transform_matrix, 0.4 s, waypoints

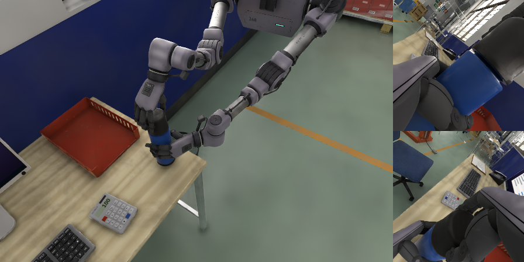R 729 -142 992, 0 0 -100, 100 -4 0, 67, tips 9 9 124, 25 93 128, 5 89 126, -15 90 122, -37 89 109. L 733 -168 876, 11 -99 -4, -99 -11 -8, 57, tips 16 -13 123, 25 -95 127, 5 -77 125, -14 -86 121, -37 -89 109. Camera 1162 299 1656, -53 -35 -78, -49 87 -6
right matrix: 0.039 0.999 -0.002 0.729 0.999 -0.039 -0.003 -0.142 -0.003 -0.002 -1.000 0.992; gripper: 0.067; thumb: 0.009 0.009 0.124; index: 0.025 0.093 0.128; middle: 0.005 0.089 0.126; ring: -0.015 0.090 0.122; little: -0.037 0.089 0.109
left matrix: -0.073 -0.991 0.110 0.733 -0.044 -0.107 -0.993 -0.168 0.996 -0.077 -0.036 0.876; gripper: 0.057; thumb: 0.016 -0.013 0.123; index: 0.025 -0.095 0.127; middle: 0.005 -0.077 0.125; ring: -0.014 -0.086 0.121; little: -0.037 -0.089 0.109

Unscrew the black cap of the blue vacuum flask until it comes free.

right matrix: -0.703 0.711 -0.004 0.728 0.711 0.703 -0.004 -0.143 0.000 -0.006 -1.000 0.991; gripper: 0.052; thumb: 0.012 0.038 0.119; index: 0.025 0.083 0.129; middle: 0.005 0.079 0.125; ring: -0.015 0.089 0.122
left matrix: -0.070 -0.994 0.088 0.731 -0.047 -0.085 -0.995 -0.166 0.996 -0.074 -0.041 0.876; gripper: 0.043; thumb: 0.020 -0.064 0.106; index: 0.024 -0.076 0.129; middle: 0.005 -0.065 0.122; ring: -0.014 -0.085 0.122; little: -0.036 -0.081 0.111
